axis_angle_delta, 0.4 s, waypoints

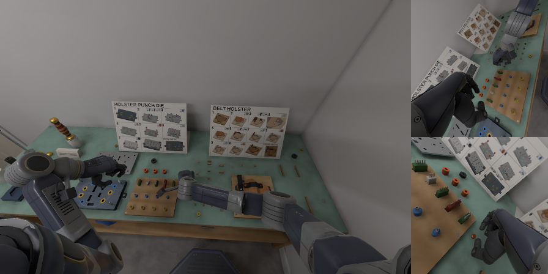R 444 129 22, 0 0 -100, 96 28 0, 11, tips 17 28 106, 17 65 108, 6 43 74, -10 40 66, -21 39 59. L 359 356 232, 0 0 -100, -78 63 0, 10, tips 17 -29 107, 18 -65 108, 6 -44 74, -10 -40 66, -22 -39 59. Base. Head 3 48. Camera 112 6 769, 67 3 -74, 5 -100 0

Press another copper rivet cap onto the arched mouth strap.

right position: 0.0 0.0 -2.5; rotation: 0.53 -0.75 -0.39 0.2; gripper: 1.2; thumb: 0.0 0.0 0.0; index: 0.0 0.0 0.0; middle: 0.0 0.0 0.0; ring: 0.0 0.0 0.0; little: 0.0 0.0 0.0
left position: 0.0 0.0 0.0; rotation: 0.06 -0.45 0.89 0.2; gripper: 1.1; thumb: 0.0 0.0 0.0; index: 0.0 0.0 0.0; middle: 0.0 0.0 -0.1; ring: 0.0 0.0 -0.1; little: 0.0 0.0 0.0
base: 0.0 0.0 0.0
head: 0.1 0.0
